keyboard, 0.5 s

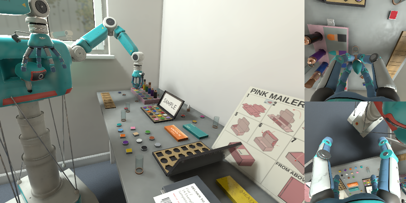R -431 95 651, 0 100 0, 63 0 78, 126, tips 0 -73 123, 72 0 123, 0 72 123, -72 0 123. L -95 284 1127, 0 100 1, -31 1 -95, 14, tips 0 15 122, 11 0 122, 0 -12 122, -17 0 123. Base. Camera 402, 1 33 94, 100 -4 0

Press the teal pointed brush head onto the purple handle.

L> d93 r30 w62 x14
